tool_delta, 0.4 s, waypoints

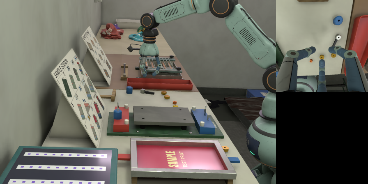R 68 435 1693, 1 100 0, 53 0 85, 41, tips 0 -28 146, 25 15 146, -25 14 147. Base. Camera 561, 1 30 95, 100 -5 0

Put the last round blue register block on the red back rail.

R500500500t500500500i501500500m500500500 B492475500
